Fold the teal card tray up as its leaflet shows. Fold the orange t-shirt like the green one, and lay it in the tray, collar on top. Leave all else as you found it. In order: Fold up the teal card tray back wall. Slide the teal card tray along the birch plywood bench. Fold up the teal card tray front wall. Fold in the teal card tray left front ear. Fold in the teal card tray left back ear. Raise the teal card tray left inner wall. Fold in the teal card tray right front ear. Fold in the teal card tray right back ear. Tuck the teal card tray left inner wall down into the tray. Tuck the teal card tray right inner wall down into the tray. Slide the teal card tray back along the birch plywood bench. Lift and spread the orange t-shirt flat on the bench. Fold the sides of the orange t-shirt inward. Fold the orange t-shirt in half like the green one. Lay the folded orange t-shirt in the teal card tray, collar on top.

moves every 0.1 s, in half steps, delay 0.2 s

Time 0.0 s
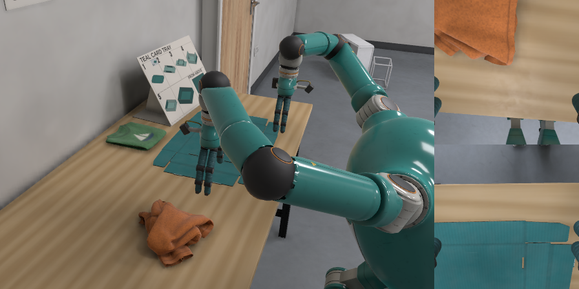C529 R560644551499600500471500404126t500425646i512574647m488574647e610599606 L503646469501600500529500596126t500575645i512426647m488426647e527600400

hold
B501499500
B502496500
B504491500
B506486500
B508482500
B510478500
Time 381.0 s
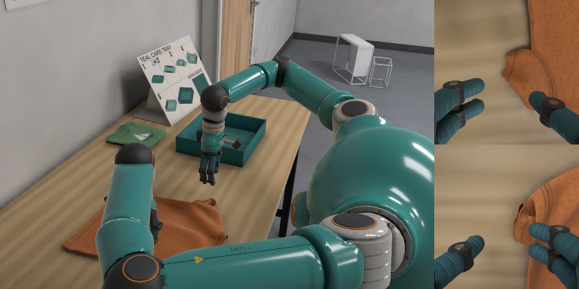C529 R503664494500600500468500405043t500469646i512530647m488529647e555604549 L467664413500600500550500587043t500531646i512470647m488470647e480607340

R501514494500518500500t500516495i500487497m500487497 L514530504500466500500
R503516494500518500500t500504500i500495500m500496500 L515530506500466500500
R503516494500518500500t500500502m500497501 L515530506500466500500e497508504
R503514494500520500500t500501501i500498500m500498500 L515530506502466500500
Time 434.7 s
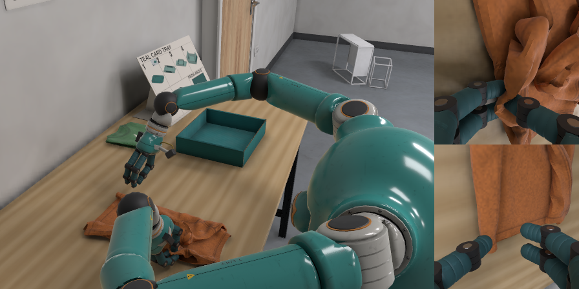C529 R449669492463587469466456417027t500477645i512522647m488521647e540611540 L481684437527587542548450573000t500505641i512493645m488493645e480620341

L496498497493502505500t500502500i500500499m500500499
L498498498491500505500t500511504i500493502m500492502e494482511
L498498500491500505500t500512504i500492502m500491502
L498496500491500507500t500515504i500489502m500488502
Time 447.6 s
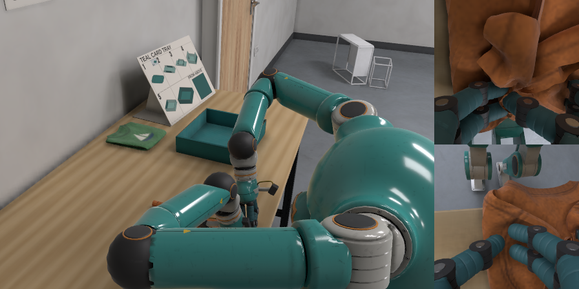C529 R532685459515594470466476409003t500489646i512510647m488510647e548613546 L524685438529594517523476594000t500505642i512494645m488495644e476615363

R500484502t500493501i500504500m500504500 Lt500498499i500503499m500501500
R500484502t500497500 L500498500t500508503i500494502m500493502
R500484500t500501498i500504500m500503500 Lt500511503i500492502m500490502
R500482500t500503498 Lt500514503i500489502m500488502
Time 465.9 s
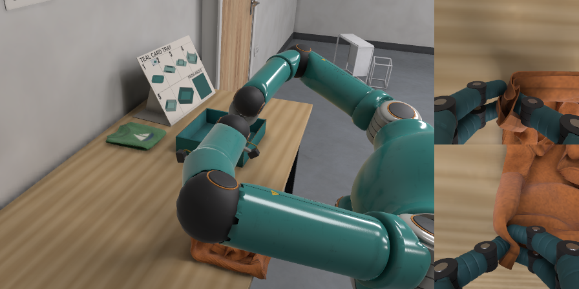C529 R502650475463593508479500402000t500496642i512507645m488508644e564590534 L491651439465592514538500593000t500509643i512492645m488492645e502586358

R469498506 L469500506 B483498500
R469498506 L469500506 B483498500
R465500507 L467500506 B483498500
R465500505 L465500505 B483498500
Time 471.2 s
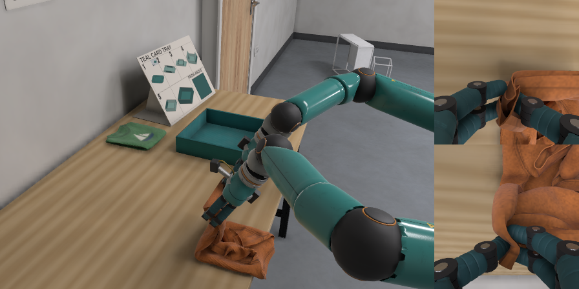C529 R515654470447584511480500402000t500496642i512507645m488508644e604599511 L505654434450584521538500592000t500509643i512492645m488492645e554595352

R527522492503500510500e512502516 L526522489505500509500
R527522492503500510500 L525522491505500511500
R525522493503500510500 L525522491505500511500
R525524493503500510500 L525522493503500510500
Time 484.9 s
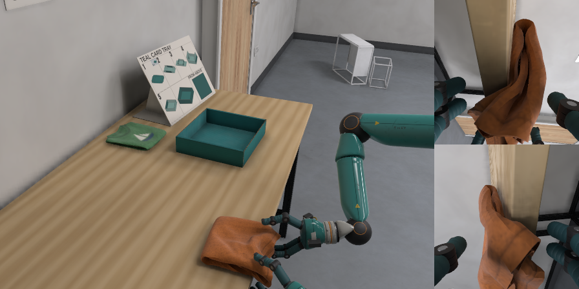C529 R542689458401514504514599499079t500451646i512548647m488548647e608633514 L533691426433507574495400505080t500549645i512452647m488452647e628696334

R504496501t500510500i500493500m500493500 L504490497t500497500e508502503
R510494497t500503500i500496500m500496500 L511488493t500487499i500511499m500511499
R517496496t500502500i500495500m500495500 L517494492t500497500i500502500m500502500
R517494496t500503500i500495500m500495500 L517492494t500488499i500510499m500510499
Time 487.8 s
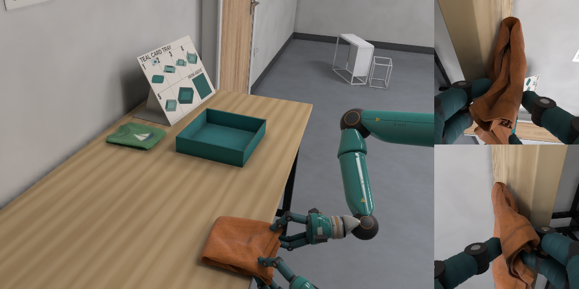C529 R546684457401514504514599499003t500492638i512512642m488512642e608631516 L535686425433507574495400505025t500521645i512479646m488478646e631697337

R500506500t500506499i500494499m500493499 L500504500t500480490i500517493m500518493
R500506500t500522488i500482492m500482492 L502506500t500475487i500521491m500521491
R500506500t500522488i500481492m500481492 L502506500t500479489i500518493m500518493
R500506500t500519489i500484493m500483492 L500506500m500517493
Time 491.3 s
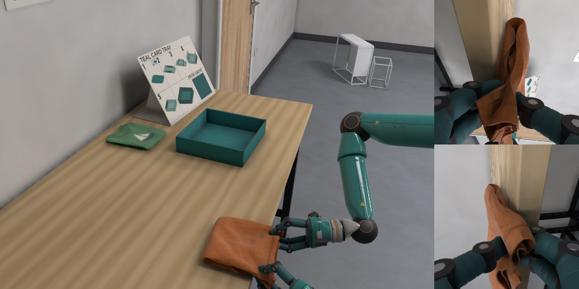C529 R546687457401514504514599499000t500495641i512507644m488509644e609633515 L536688425433507574495400505002t500508642i512489644m488489644e631696336

R502462500496500487500 L504460501496500487500
R500458500494500481500 L500458500494500481500
R494454501493500475500 L494454501493500475500
R490452503492500471500 L490450503492500471500
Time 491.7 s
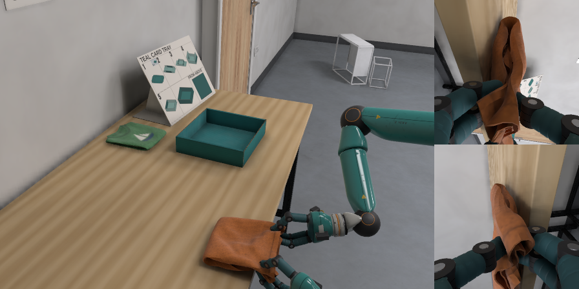C529 R546682457402519503519598498000t500495641i512507644m488509644e608627517 L536683425434512574489401507002t500508642i512489644m488489644e632697340

R485450504490500468500m500480490 L485450504490500466500
R481448506490500466500 L481450504489500464500t500478487
R479448507488500466500 L479450505489500464500i500520491
R475450507489500464500e520410503 L477452507489500464500
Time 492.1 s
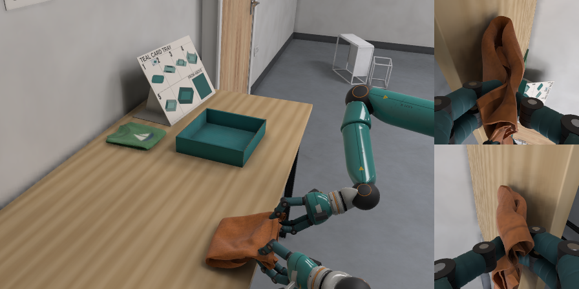C529 R544672458408539501539592492000t500495641i512507644m488509644e611612521 L534673425438530573469406513002t500508641i512488645m488489644e623696351

R473454508491500464500e517412494 L473454508489500464500
R471456508490500468500 L471456508488500466500i500521490e393442528
R481472504493500479500 L481472504493500479500m500520491e430460511
L494492499e474486501
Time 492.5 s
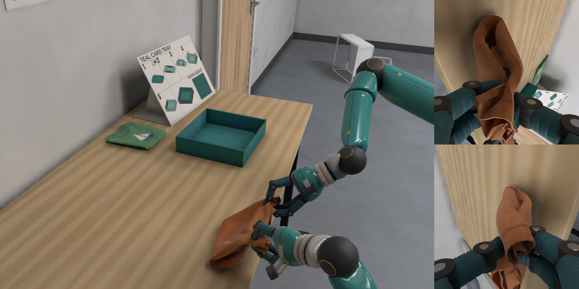C529 R539662459421561497561578486000t500495641i512507644m488509644e615593522 L529663427449551569445419520001t500507641i512488645m488489645e601688362

R502500500 Lt500479488e496498499
hold
hold
Lt500478487i500522489
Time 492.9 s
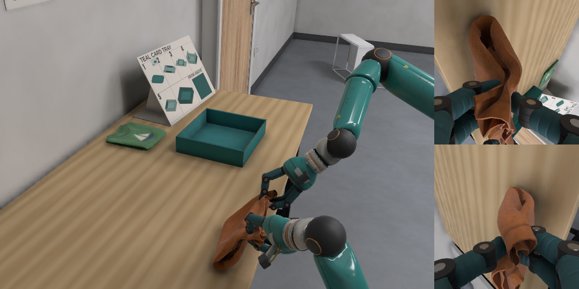C529 R537659460427568495568572484000t500495641i512507644m488509644e616588521 L527659427454558568438425522001t500507641i512488645m488489645e592684363

Lm500521490
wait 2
R500500502
R496490503497500494500 L496488503497500492500
R487472504494502481500 L487468504494500481500e439454502
R483454506492502473500 L483454504492500473500e418432497
R486448502490500470500 L484450502490500468500e417424501
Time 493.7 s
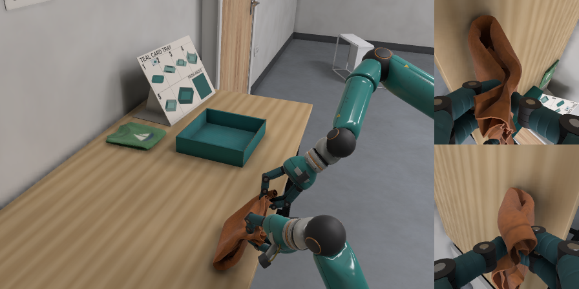C529 R537658460428570495569570483000t500495641i512507644m488509644e617587521 L526659427456559567436427523001t500506641i512488645m488488645e590682364

R490448501490498470500 L490448503490502468500e427422504
R496448499492498473500 L496448501492500473500e437424502
R500446500491500475500 L500446500491500475500e445426501
R502450498492500473500 L502448498492500473500e451428502
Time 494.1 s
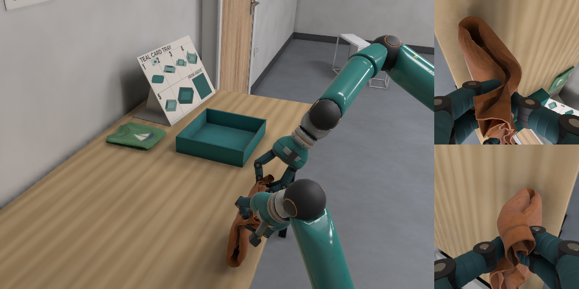C529 R534648461444582490582553479000t500495641i512507644m488509644e618577518 L524648428470572563422444528001t500506641i512487646m488488645e573667364

R504448497493500475500 L504448499493500475500e456428496
R507448495493500477500i500482491 L506448497493500477500e460426483
R509448495494500481500 L509448495495500479500i500523489e465426477
R508450497494500483500 L509448495496500483500e472432480
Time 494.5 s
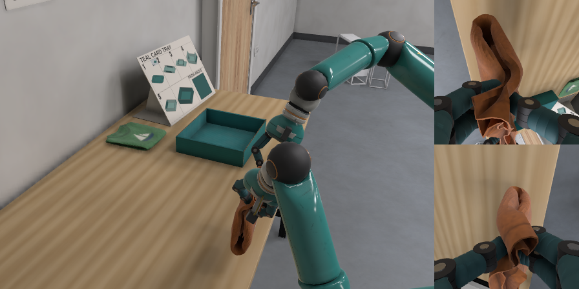C529 R535637461461591485590535476000t500495641i512507644m488509644e617574515 L524637428485580558413462530000t500505641i512487646m488488645e563651364

R508452497496498487500t500521487 L506452497496500487500e478438485
R506452499497498490500 L504452499497502490500e481442489
R504458501499500492500 L504458501499502492500e487450490
R502464500499502494500 L504464501499500494500e489456489
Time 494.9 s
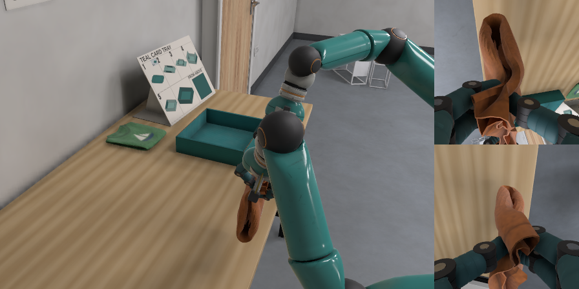C529 R537626460472594481594523475000t500495641i512507644m488509645e616572512 L526626427496584555408475531000t500505641i512487646m488488645e556636360

R500476498 L502474498e493468489
R500492498 L500490500500500498500e497486494
Le500496498
L500502500
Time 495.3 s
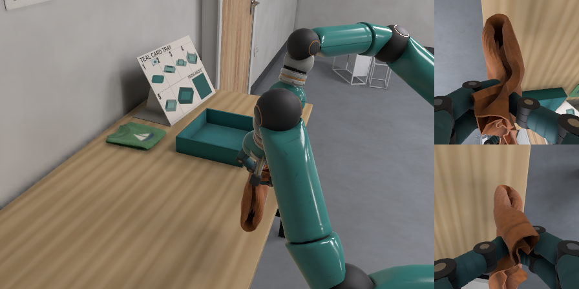C529 R537618460477595480595518475000t500496641i512507644m488509645e616570510 L527619427500584554407480532000t500504641i512487646m488488645e554627358

R500500502
hold
hold
hold
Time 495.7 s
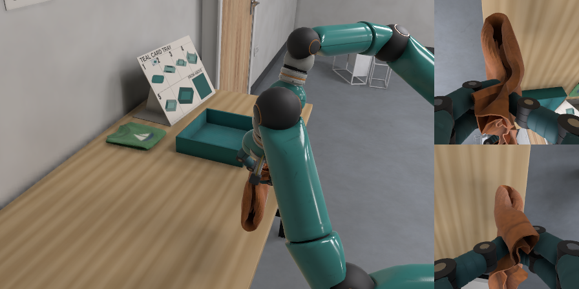C529 R537618460477595480595518475000t500496641i512507644m488509645e616569510 L527618427500584554407480532000t500504641i512487646m488488645e554626357

hold
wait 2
B501499500
B502497500
B503494500
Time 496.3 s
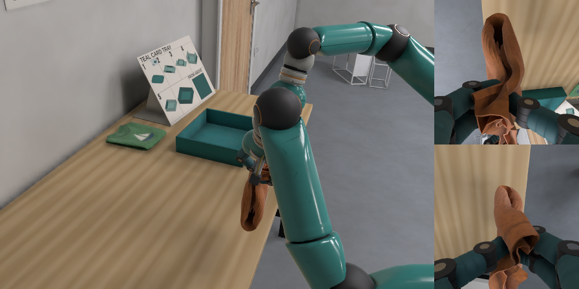C529 R537618460477595481595518475000t500496641i512507644m488509645e616569510 L527618427500584554407480532000t500504641i512487646m488488645e554626357

B504491500
B505489500
B506486500
B507484500
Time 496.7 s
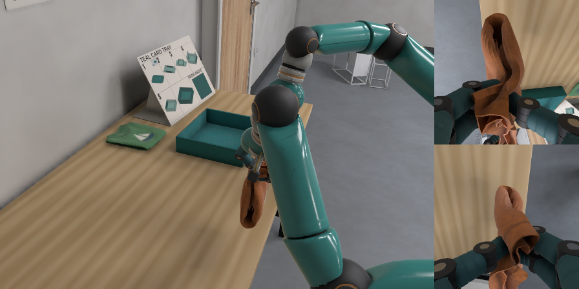C529 R537618463477595481595518475000t500496641i512507644m488509645e615569512 L526618430500584554407480532000t500504641i512487646m488488645e553626360

B508482500
B510480500
B511477500
B511475500
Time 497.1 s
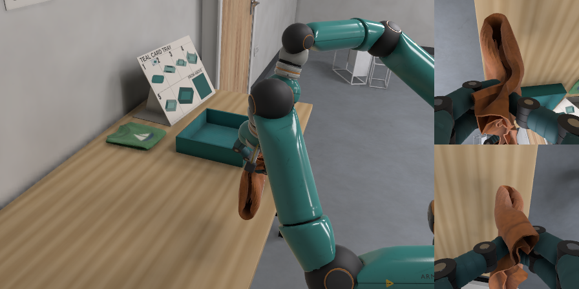C529 R536618471477595481595518475000t500496641i512507644m488509645e615569519 L525618438500584554407480532000t500504641i512487646m488488645e552626367

B512473500
B513471500
B514470500
B515468500
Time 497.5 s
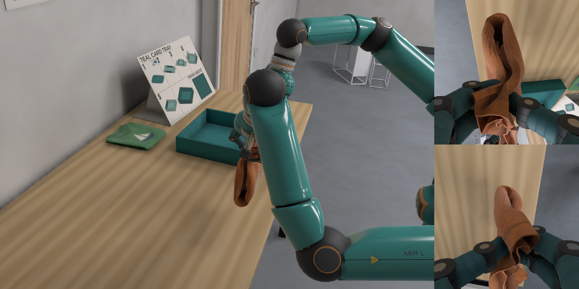C529 R534618483477595481595518475000t500496641i512507644m488509645e613569531 L524618451500584554407480532000t500504641i512487646m488488645e551626379

B516466500
B516465500
B517464499
B517463499
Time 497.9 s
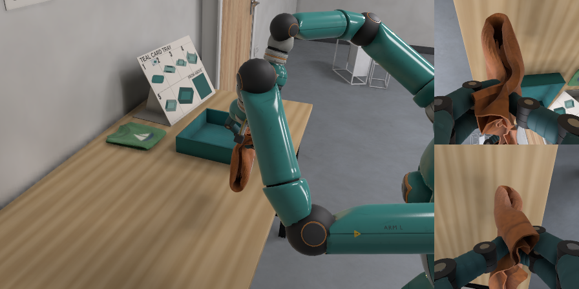C529 R532618499477595481595518475000t500496641i512507644m488509645e611569546 L522618466500584554407480532000t500504641i512487646m488488645e549626394

B518462500
B518461500
B518461500
B518460500
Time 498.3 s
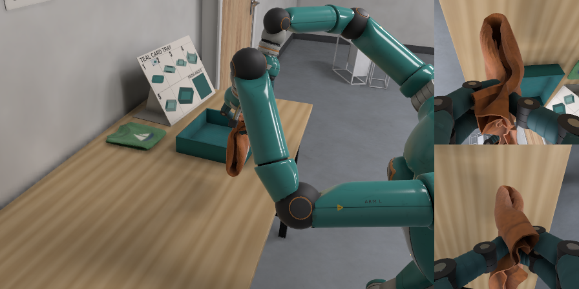C529 R530618517477595481595518474000t500496641i512507644m488509645e609569564 L519618484500584554407480532000t500504641i512487646m488488645e546626412

B518460500
B519460500
B519460500
B518461500
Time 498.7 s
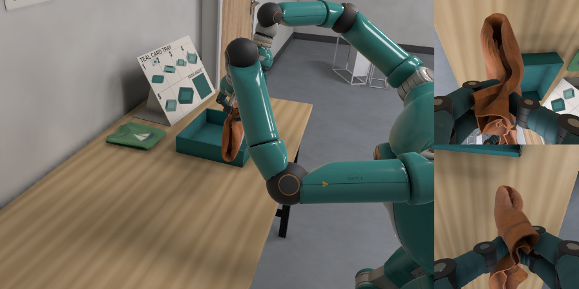C529 R527618536477595481595518474000t500496641i512507644m488509645e606569583 L517618503500584554407480532000t500504641i512487646m488488645e544626431

B518461500
B518461500
B518462500
B517463500
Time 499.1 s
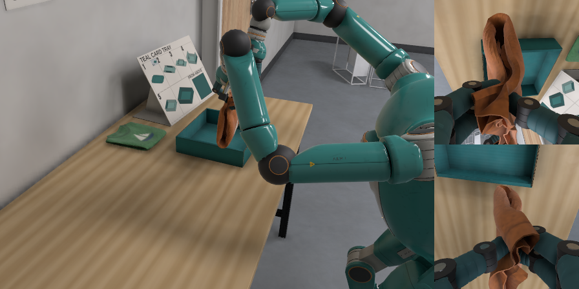C529 R525618555477595481595518474000t500496641i512507644m488509645e604569602 L514618522500584554407480532000t500504641i512487646m488488645e541626450

B516464500
B516466500
B515467499
B515468499
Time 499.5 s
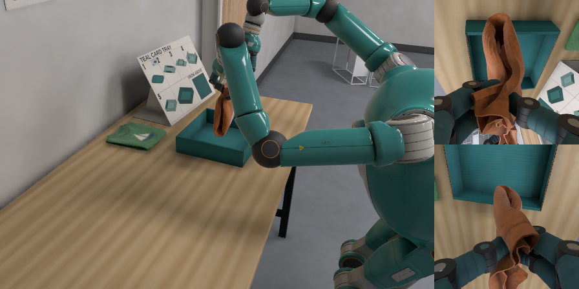C529 R523618572477595481595518474000t500496641i512507644m488509645e602569620 L512618540500584554407480532000t500504641i512487646m488488645e539626468

B514470500
B513472500
B512474500
B511476500
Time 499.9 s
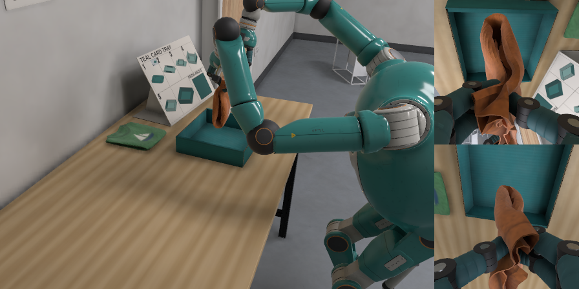C529 R521618588477595480595518474000t500496641i512507644m488509645e600569635 L510618555500584554407480532000t500504641i512487646m488488645e537626483

B510478500
B509480500
B508483500
B507485500
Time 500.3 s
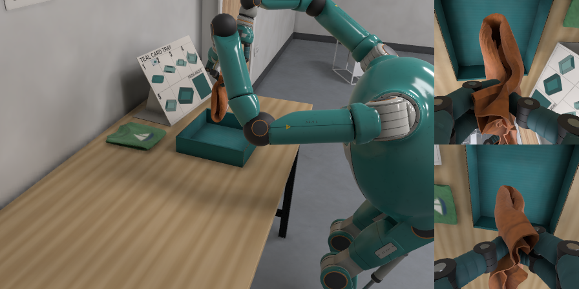C529 R519618599477595481595518474000t500496641i512507644m488509645e598569647 L509618566500584554407480532000t500504641i512487646m488488645e535626495

B506487500
B505490500
B504492500
B502495500
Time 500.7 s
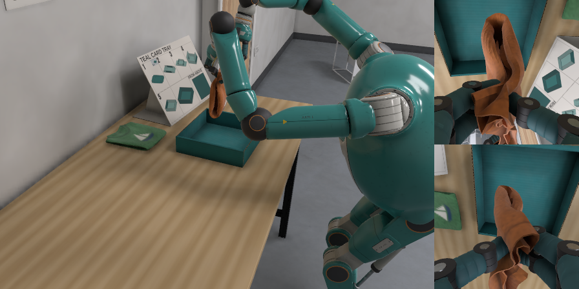C529 R518618606477595481595518474000t500496641i512507644m488509645e597569654 L508618573500584554407480532000t500504641i512487646m488488645e535626502

hold
hold
hold
hold
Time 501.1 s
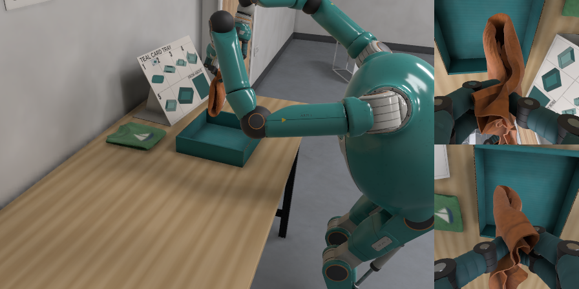C529 R518618608477595481595518474000t500496641i512507644m488509645e597569657 L508618575500584554407480532000t500504641i512487646m488488645e534626505

hold
hold
hold
hold
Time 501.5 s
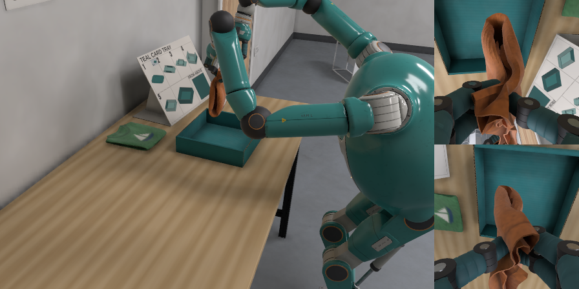C529 R518618607477595481595518474000t500496641i512507644m488509645e597569657 L508618575500584554407480532000t500504641i512487646m488488645e534626505

hold
hold
R517506490500506502500 L515504490498498500500e500502482
R535514482498512502500 L531510480496496499500e499504462
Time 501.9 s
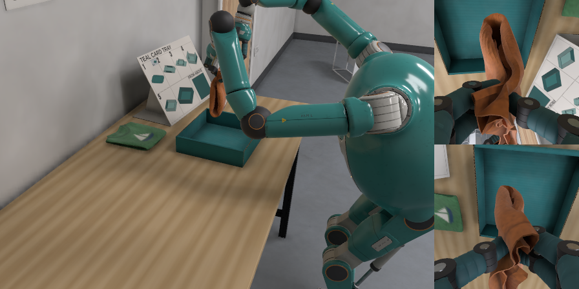C529 R518618607477595481595518474000t500496641i512507644m488509645e597569657 L508618575500584554407480532000t500504641i512487646m488488645e534626505

R552526477498510500500 L544524476496500497500e501510448
R557540477499506496500 L552540477495504495500e504514440
R555550479499506496500 L547552480495504495500e506512436
R549562480499506496500 L541562483494506497500e508510439
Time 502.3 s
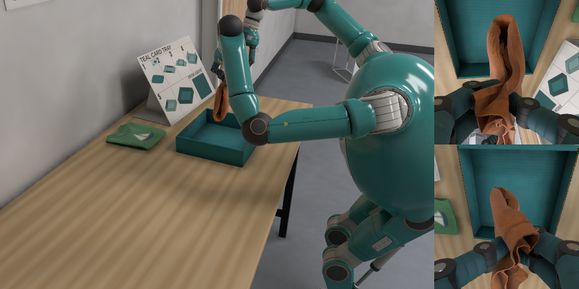C529 R526622603475595481593518468000t500496641i512507644m488509645e601568660 L515622571501586552407481532000t500504641i512487646m488488645e534627498

R538564485497506494500 L532564486493506495500e509504445
R530562488497506492500 L523562491493506493500e508496455
R517556494497504490500 L515556496493504491500e506494467
R508550497495500489500 L506548497493500491500
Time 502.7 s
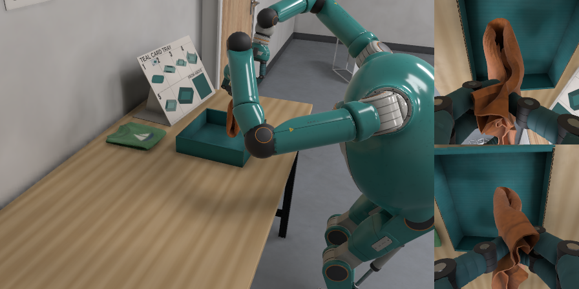C529 R536635599478595481592514464000t500496641i512507644m488509645e603570663 L523635567505588547408486536000t500504641i512487646m488488645e536629485

R496540501497500494500 L496540501493500495500m500522489
R487538504499500496500 L487538506492500497500
R479534509497500494500 L479536509493500495500
R472534512497500492500 L472534510493500493500
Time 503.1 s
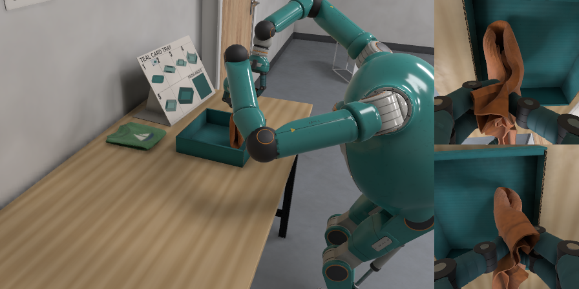C529 R537646599483596479592508462000t500496641i512507644m488510645e600574664 L524646567510590542408492538000t500504640i512487646m488488645e537630481

R466534514497500492500 L466532514493500493500
R462534513497500492500e475526489 L464532515493500493500
R462534515495500491500e474528486 L462534515493500495500
R462532515497500494500e474530486 L462534515493500495500
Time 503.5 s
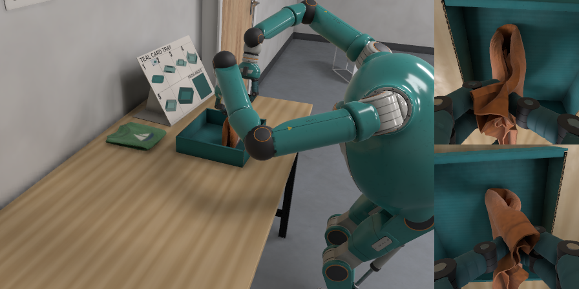C529 R531653602489597477593501462000t500496641i512507644m488510645e595580663 L518653569514592537408499538000t500504640i512487646m488488645e536631485

R461534517497500494500e470532484 L461534517493500493500
R462532513497500494500 L463530517493500495500
R479524509 L477522509
R492506503
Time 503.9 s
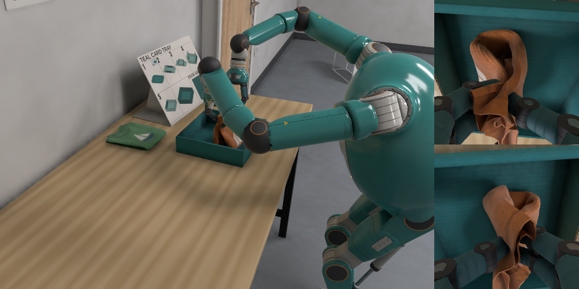C529 R523661605495596474593495463000t500496641i512507644m488510645e589586659 L510661573519593532408506538000t500504640i512487646m488488645e535631493

R500498500500500500500 L500498500500498500500
hold
L500500500
hold
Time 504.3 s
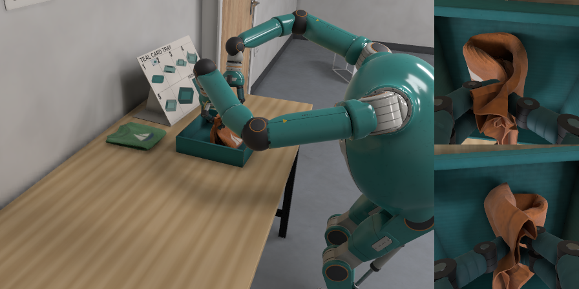C529 R521662606496596473593493463000t500496641i512507644m488510645e587589658 L508662574520593531407507537000t500504640i512487646m488488645e535631497

hold
hold
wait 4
R485516506498500498500 L485516506498500500500
R468530512499500496500 L470530512494500497500
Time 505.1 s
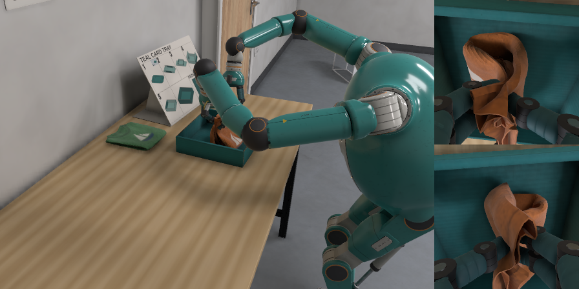C529 R521662606496596473593493463000t500496641i512507644m488510645e587589658 L508662574520593531407507537000t500504640i512487646m488488645e535631496

R462538515499500496500 L464538515
R464536513498500498500 L464536515496502497500
R470536512499500496500 L468534514496502497500
R470532510 L472532512496500497500
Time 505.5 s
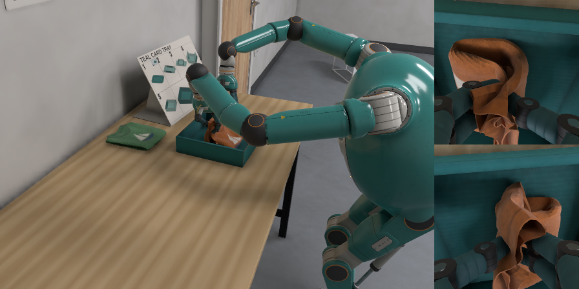C529 R514669608499596472592490463000t500496641i512507644m488510645e583595655 L502669576521594528408510537000t500504640i512487646m488488645e535630502

R474532511e481524475 L474532511496500499500
R477530509500500500500 L477530509496500501500
R483526508 L483524508
R489522505 L489522505
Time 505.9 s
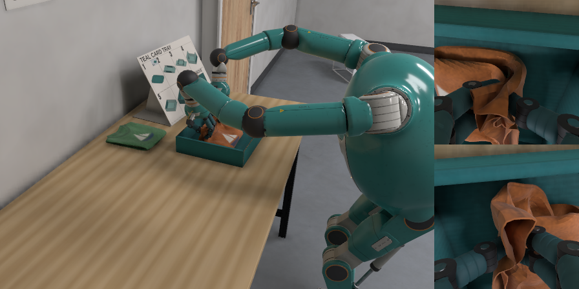C529 R509676610501596472592488463000t500496641i512507644m488510645e579602650 L496676578523594525408513538000t500504640i512487646m488488645e536629512

R494512503 L494512501
L498504500498500502500
hold
hold
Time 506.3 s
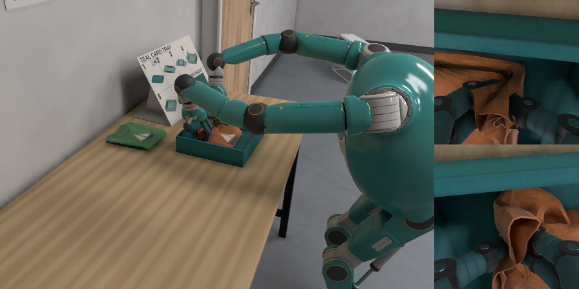C529 R507680611501596471592488463000t500496641i512507644m488510645e577606647 L494680579523594524408513537000t500504640i512487646m488488645e536628516

hold
L500500500
R500498500
hold
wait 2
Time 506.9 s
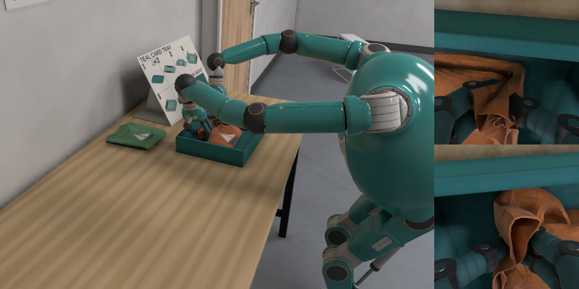C529 R507680611501596472592488463000t500496641i512507644m488510645e577606647 L494680579522595524408512537000t500504640i512487646m488488645e536628516

R496504501503500506500 L496504501503500508500
R492508503506500515500 L494508503504500517500
R492510503508502519500 L492510503503500521500
R494510503508502519500 L491510505503500521500
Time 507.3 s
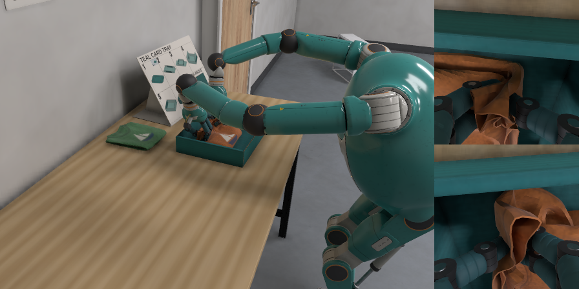C529 R506680612498596473593492463000t500496641i512507644m488510645e577606648 L493680580518595525408508538000t500504640i512487646m488488645e536629515

R494512503508500519500 L493512505503500521500
R494512503508500517500e509484511 L494512503504500519500
R496512501508500515500e505482505 L494512501502500516500
R496510501508500513500 L496510499502498514500
